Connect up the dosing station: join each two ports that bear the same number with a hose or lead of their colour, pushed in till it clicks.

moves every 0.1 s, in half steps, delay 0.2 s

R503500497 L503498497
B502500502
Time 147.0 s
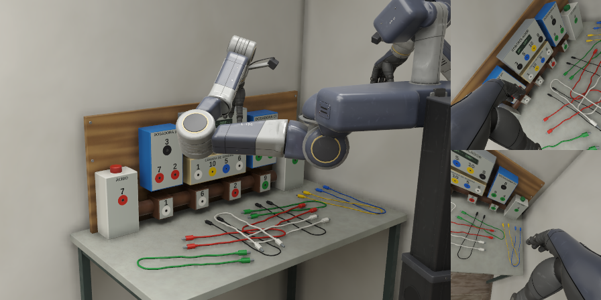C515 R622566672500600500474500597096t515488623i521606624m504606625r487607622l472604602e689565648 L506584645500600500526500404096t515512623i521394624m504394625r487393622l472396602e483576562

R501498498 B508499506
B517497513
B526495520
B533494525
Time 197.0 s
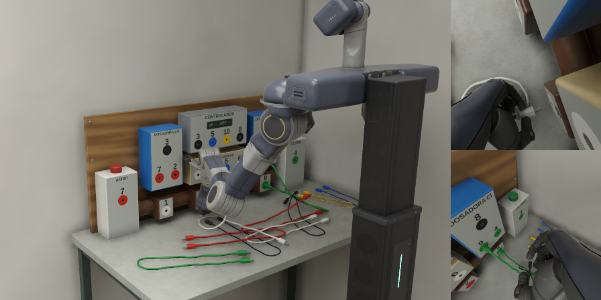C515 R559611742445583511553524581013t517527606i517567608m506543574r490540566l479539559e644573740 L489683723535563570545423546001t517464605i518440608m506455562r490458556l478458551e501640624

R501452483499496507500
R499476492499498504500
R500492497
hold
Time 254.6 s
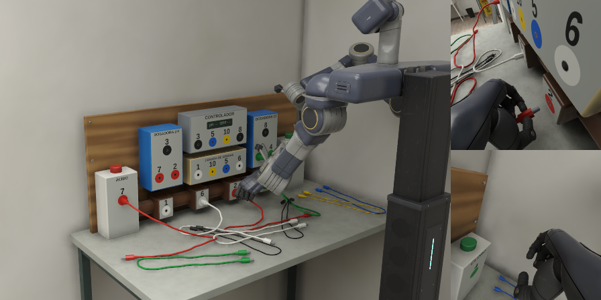C515 R581615775504591542568467565013t517527606i517567607m506543574r490540566l479539559e626549760 L518684747477589538578494562002t519465607i518441609m506455563r490457556l478458551e541637668

hold
L497496503495502493500
L492494509490504487500
L491492511489506482500
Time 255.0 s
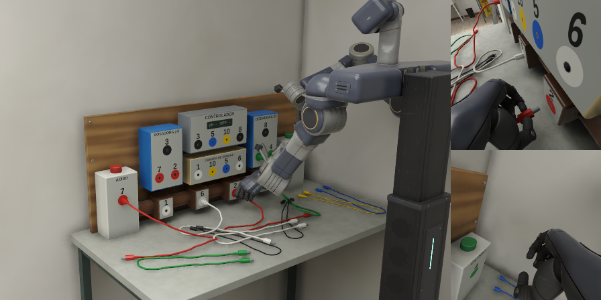C515 R581614775504591542568467565013t517527606i517567607m506543574r490540566l479539559e626549760 L518684747479590537578493562002t519465607i518441609m506455563r490457556l478458551e541636668

L491492511489506482500
L494494508493502489500
L496498505
L495498503
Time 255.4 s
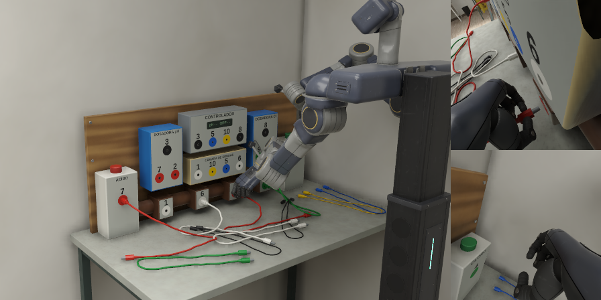C515 R581615775504591542568467565013t517527606i517567607m506543574r490540566l479539559e626549760 L516683750490595531579489560002t519465607i518441609m506455563r490457556l478458551e540632673

L496498505
L497498503
L497498503
L495498506
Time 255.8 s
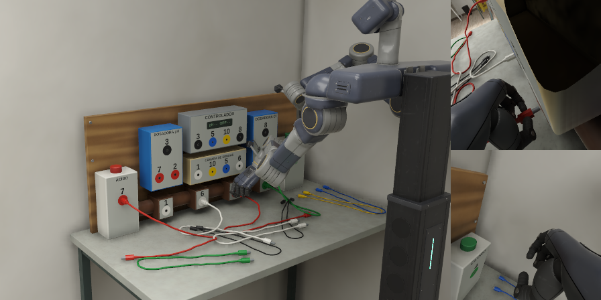C515 R581615775504591542568467565013t517527606i517567607m506543574r490540566l479539559e626549760 L515683751490595530579489560002t519465607i518441609m506455563r490457556l478458551e540631674

L494498508
L494496508
L495496509
L495498509
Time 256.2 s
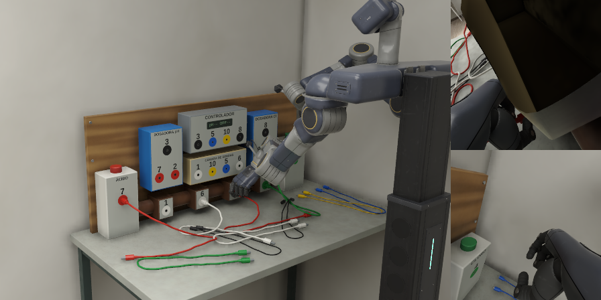C515 R581614775504591542568467565013t517527606i517567607m506543574r490540566l479539559e626549760 L514683752490595530579489560002t518464607i518440609m506455563r490457556l478458551e540630675

hold
hold
hold
L496496507
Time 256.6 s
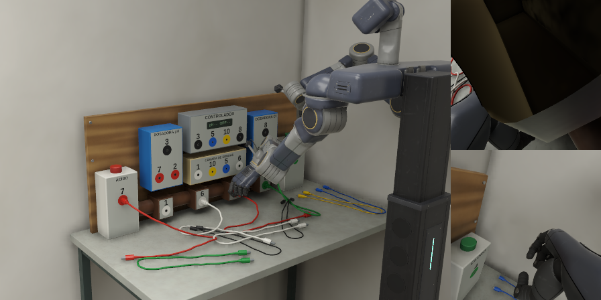C515 R581614775504591542568467565013t517527606i517567607m506543574r490540566l479539559e626549760 L514683752490595530579489561002t518464607i518440609m506455563r490457556l478458551e540630676

L494496513500498500500
L493496518
L493498520503498500500
L490498523503498500500t505474479i508531474
